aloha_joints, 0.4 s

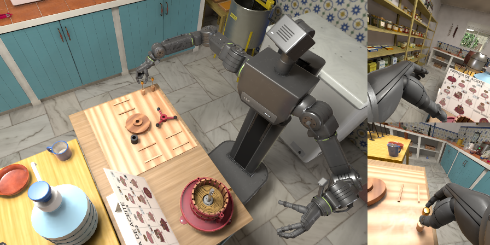R joints 116 123 -123 96 90 -39 18, 330 -607 912, 28 35 -90, 77 -63 -1, 11, tips 12 23 105, 13 57 106, 5 36 63, -8 34 56, -18 33 50. L joints -1 53 31 125 71 -61 64, 485 344 1148, 49 -73 -49, -86 -49 -12, 81, tips 13 10 103, 18 -89 104, 3 -89 105, -11 -90 102, -24 -88 86. Torso joints 737. Base. Camera 907 260 1960, -44 -39 -81, -73 68 6
[-0.012, 0.917, 0.543, 2.180, 1.231, -1.063, 1.121, 1.00, 0.013, 0.010, 0.103, 0.018, -0.089, 0.104, 0.003, -0.089, 0.105, -0.011, -0.090, 0.102, -0.024, -0.088, 0.086, 2.020, 2.151, -2.143, 1.673, 1.572, -0.675, 0.313, 0.14, 0.012, 0.023, 0.105, 0.013, 0.057, 0.106, 0.005, 0.036, 0.063, -0.008, 0.034, 0.056, -0.018, 0.033, 0.050, 0.737, 0.000, 0.000, 0.000]

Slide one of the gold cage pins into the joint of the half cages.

[-0.012, 0.917, 0.543, 2.180, 1.231, -1.063, 1.121, 1.00, 0.013, 0.010, 0.103, 0.018, -0.089, 0.104, 0.003, -0.089, 0.105, -0.011, -0.090, 0.102, -0.024, -0.088, 0.086, 2.020, 2.151, -2.143, 1.673, 1.572, -0.676, 0.313, 0.00, 0.013, 0.029, 0.105, 0.014, 0.049, 0.106, 0.005, 0.036, 0.063, -0.008, 0.034, 0.056, -0.018, 0.032, 0.050, 0.737, 0.000, 0.000, 0.000]
